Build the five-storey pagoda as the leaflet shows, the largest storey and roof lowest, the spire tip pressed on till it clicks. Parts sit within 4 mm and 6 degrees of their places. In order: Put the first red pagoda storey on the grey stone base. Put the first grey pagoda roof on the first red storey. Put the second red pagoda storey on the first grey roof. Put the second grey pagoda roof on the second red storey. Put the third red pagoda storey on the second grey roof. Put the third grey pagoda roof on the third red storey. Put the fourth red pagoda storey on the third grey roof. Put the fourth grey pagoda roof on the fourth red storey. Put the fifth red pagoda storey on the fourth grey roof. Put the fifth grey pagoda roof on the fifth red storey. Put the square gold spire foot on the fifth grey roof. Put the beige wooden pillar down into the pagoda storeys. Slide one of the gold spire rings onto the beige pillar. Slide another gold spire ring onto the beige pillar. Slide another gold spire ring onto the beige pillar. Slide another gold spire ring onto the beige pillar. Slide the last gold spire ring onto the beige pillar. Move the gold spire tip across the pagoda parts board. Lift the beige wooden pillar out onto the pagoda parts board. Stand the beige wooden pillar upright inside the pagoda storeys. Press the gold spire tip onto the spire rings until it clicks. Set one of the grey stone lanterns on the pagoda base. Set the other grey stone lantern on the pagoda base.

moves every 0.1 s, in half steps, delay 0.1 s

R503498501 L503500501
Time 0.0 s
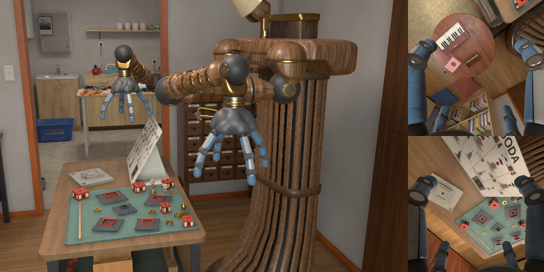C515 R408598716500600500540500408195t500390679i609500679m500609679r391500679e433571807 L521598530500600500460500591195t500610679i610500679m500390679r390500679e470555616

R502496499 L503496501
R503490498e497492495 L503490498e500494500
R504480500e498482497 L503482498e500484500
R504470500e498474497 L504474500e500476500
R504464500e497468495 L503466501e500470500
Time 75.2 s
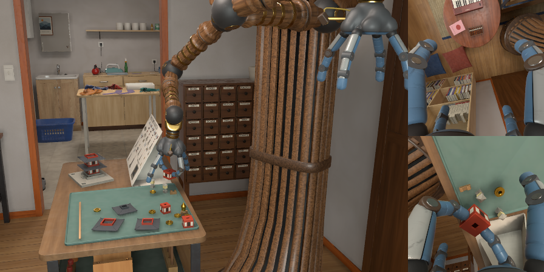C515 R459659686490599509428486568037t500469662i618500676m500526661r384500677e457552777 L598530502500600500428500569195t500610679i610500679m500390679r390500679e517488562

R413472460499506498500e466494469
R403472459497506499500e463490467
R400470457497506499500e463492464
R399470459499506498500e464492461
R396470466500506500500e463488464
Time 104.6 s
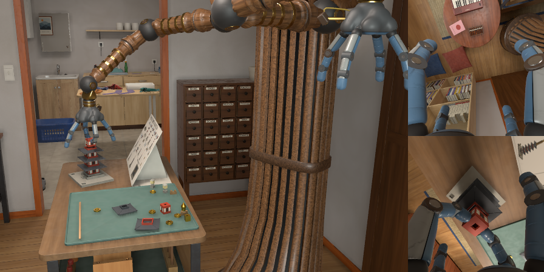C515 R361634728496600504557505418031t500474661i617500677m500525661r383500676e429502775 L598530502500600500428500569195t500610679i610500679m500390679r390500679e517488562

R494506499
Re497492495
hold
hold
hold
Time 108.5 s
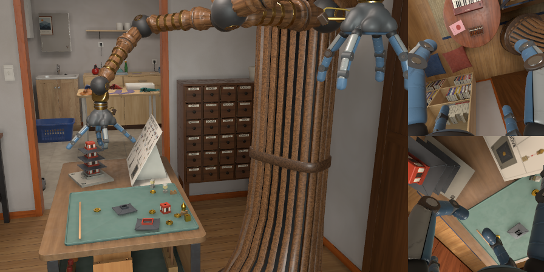C515 R385632691498600502544503410044t500468663i646500657m500532662r354500657e423498765 L598530502500600500428500569195t500610679i610500679m500390679r390500679e517488562

R555520411499510498500e481526451
R558528412499510498500e481536443
R558528412499510498500e483536442
R556528413499512498500e485540439
R556530413499512498500e487544435
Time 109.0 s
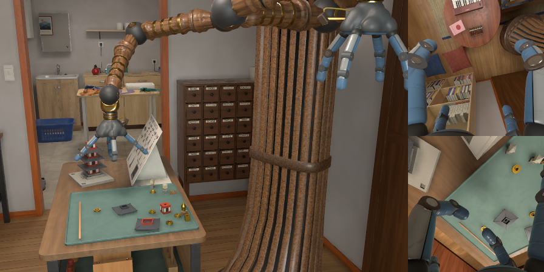C515 R402638667499600502534502406044t500468663i646500657m500532662r354500657e417506750 L598530502500600500428500569195t500610679i610500679m500390679r390500679e517488562

R556532413498510501500e491546433
R555532414498510501500e494546430
R556534416499510498500e498550426
R556534416499510498500e502548423
R557534414498510501500e505548421
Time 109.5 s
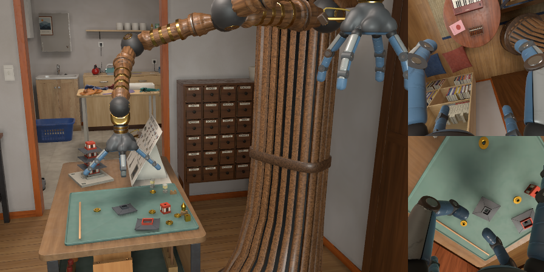C515 R420647640500600502522502403044t500468663i646500657m500532662r354500657e415522727 L598530502500600500428500569195t500610679i610500679m500390679r390500679e517488563

R556534416498512501500e508548419
R557534414497512499500e513548416
R556534416497510499500e519546417
R555534418498510501500e523544417
R553532422498510501500e526542420
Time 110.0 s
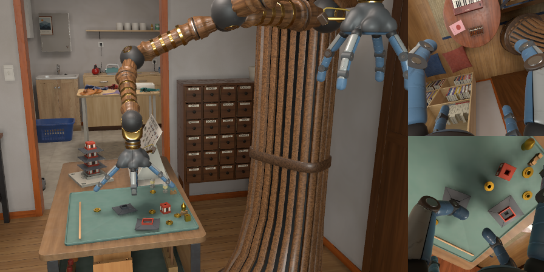C515 R434656618500600501513501401044t500468663i646500657m500532662r354500657e418532709 L598530502500600500428500569195t500610679i610500679m500390679r390500679e517488563

R547528428497508499500e525536427
R540524440497508499500
R530520453498506501500
R524520466498504501500
R515518479
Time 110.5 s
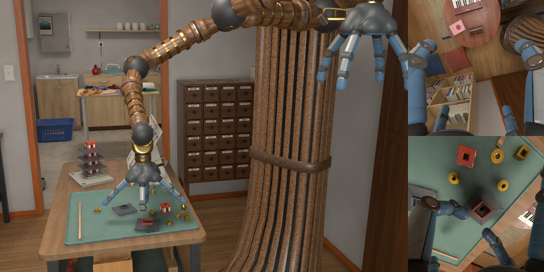C515 R445662601500600501505501400044t500468663i646500657m500532662r354500657e425542691 L598530502500600500428500569195t500610679i610500679m500390679r390500679e517488563

R508516490
R502508496
hold
hold
hold
R499502503500502500500
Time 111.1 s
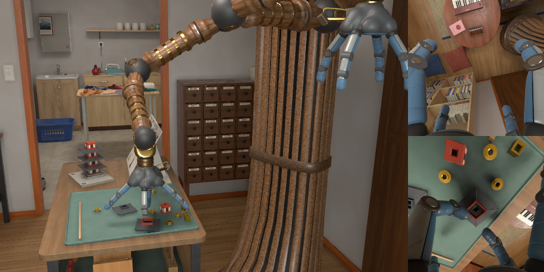C515 R447665598500600500505500400044t500468663i646500657m500532662r354500657e427545688 L598530502500600500428500569195t500610679i610500679m500390679r390500679e517488563

R499504503
R499516503
R499528503
R500540504e513516487
R499544503e515516486
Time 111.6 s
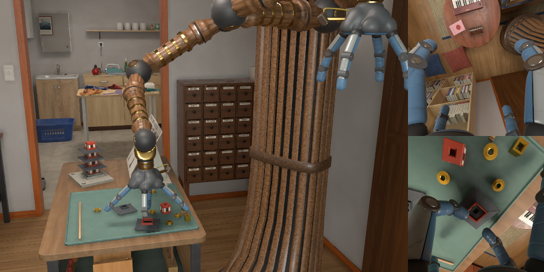C515 R447668599500600501504501400044t500468663i646500657m500532662r354500657e429546688 L598530502500600500428500569195t500610679i610500679m500390679r390500679e517488563

R499536503e514514489
R498522501
R498512501
hold
hold
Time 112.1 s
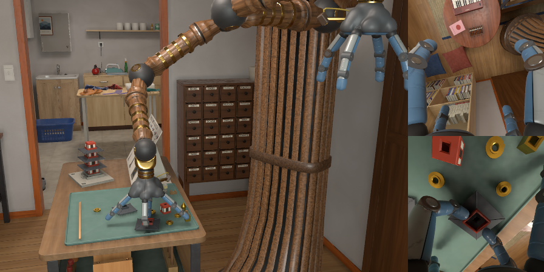C515 R447676599500600501504501400044t500468663i646500657m500532662r354500657e431550686 L598530502500600500428500569195t500610679i610500679m500390679r390500679e517488563

hold
hold
R499500503
R500498504
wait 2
R500500500
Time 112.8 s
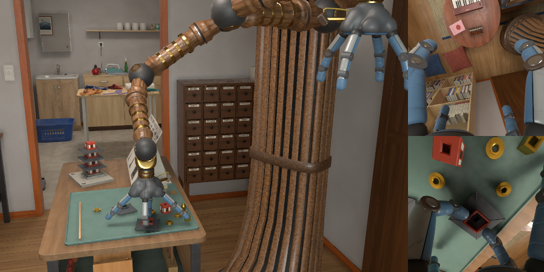C515 R447676599500600500504500400044t500468663i646500657m500532662r354500657e431550686 L598530502500600500428500569195t500610679i610500679m500390679r390500679e517488563

hold
Rt500501500m500498500
Rt500503500m500496500
Rt500504500m500496500
Rt500505500m500496500
Rt500505500m500496500
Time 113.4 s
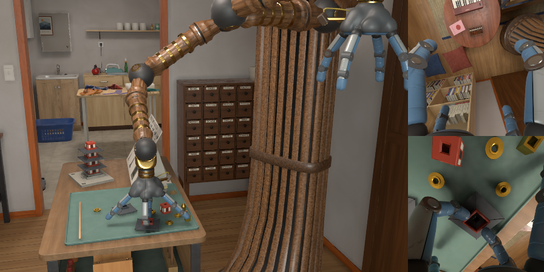C515 R447675599500600500504500400038t500471663i646500657m500529662r354500657e431550686 L598530502500600500428500569195t500610679i610500679m500390679r390500679e517488563

Rt500505500m500495500
Rt500500499i499500500m500499499
Rt500502498i497500502m500496497r503500503
Rt500504496i493500506m500493495r507500506
Rt500505496i492500506m500492495r507500506
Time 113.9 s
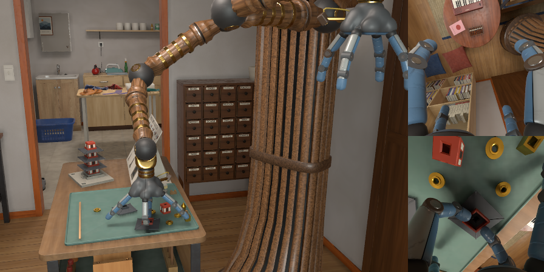C515 R447675599500600500504500400034t500473663i645500658m500527663r354500658e431550686 L598530502500600500428500569195t500610679i610500679m500390679r390500679e517488563

Rt500506496i492500506r508500506
Rt500506497i492500506r508500506
R499498503i492500505m500491495r508500506
R499486503i492500505r508500505
R498472501i492500505r508500505
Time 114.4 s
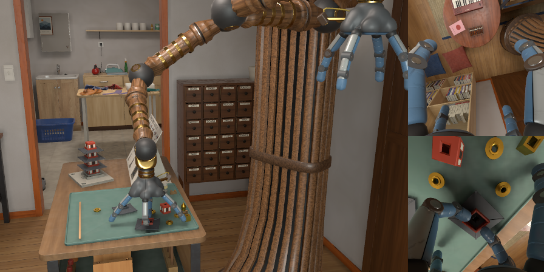C515 R447675599500600500504500400034t500473663i633500667m500527663r366500667e431550686 L598530502500600500428500569195t500610679i610500679m500390679r390500679e517488563

R498462501i492500504r508500505
R501458502i492500504r508500505
R498466501i493500504r506500503
R498478501e491484496
Ri495500503e496490493
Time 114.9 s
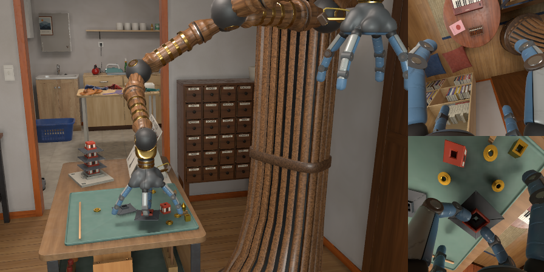C515 R447666599500600500504500400034t500473663i621500674m500527663r379500675e428545689 L598530502500600500428500569195t500610679i610500679m500390679r390500679e517488563

R498498501r503500501
hold
Rr504500501
R498500504
R493494511499498498500
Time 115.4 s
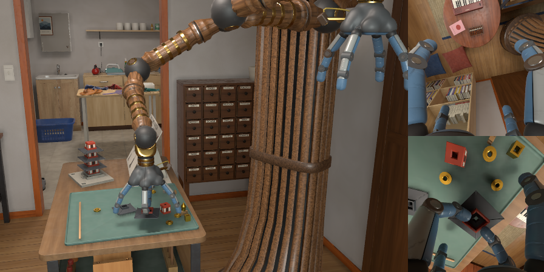C515 R447664599500600500504500400034t500473663i616500677m500527663r384500677e427544688 L598530502500600500428500569195t500610679i610500679m500390679r390500679e517488563

R485486521499496498500
R473480540500494500500
R460478560500492500500e475470551
R448472575500492500500e470462566
R442468584500490500500e471458575
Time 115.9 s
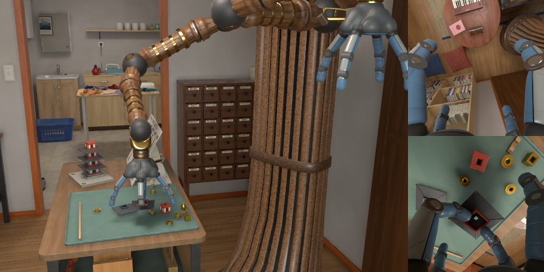C515 R440659610500600500509500400034t500473663i616500677m500527663r385500677e423540698 L598530502500600500428500569195t500610679i610500679m500390679r390500679e517488563

R439468588500488500500e475454577
R439468588502488499500e480452577
R439468588502490499500e484452576
R439468588501490497500e487450574
R437466587502488499500
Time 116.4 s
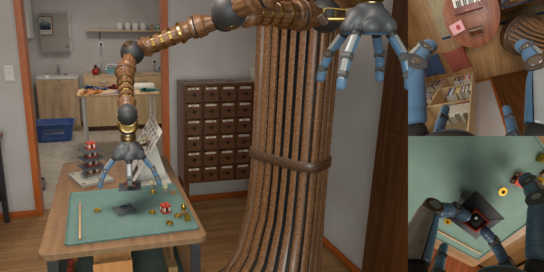C515 R424650633500600499519499402034t500473663i616500677m500527663r385500677e416527721 L598530502500600500428500569195t500610679i610500679m500390679r390500679e517488563

R439468588502488499500
R438468586502490499500
R438468586500490500500e502448567
R438468589500490500500e504446563
R438468589502488499500e509448563
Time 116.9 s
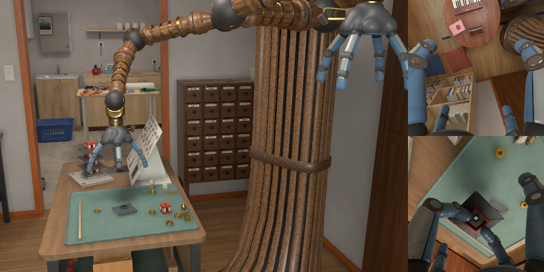C515 R407640657499600499530499405034t500473663i616500677m500527663r385500677e416513742 L598530502500600500428500569195t500610679i610500679m500390679r390500679e517488563

R439470588502488499500e512454556
R438472586500490500500e514458553
R438474589500490500500e517460553
R436476590502490499500e520464554
R436478590502488499500e520470547
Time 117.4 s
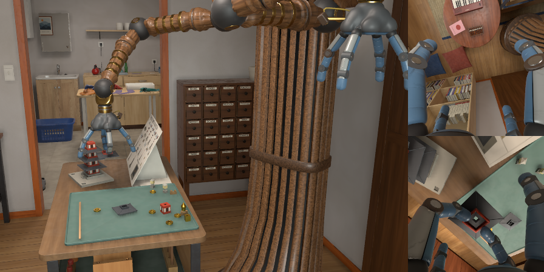C515 R391632682500600500541500409034t500473663i616500677m500527663r385500677e420501759 L598530502500600500428500569195t500610679i610500679m500390679r390500679e517488562

R436480590500488500500e520472544
R436484590500490500500e520478539
R439490590500490500500e521488537
R439492590500488500500e522492536
R439496588501488502500e516496525
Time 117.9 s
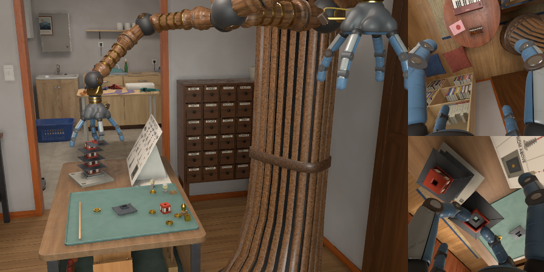C515 R374626707500600499551499414034t500473663i616500677m500527663r385500677e426495771 L598530502500600500428500569195t500610679i610500679m500390679r390500679e517488562

R446498576501490502500
R454500566500492500500
R462506552500494500500
R469512541503496501500
R480516524
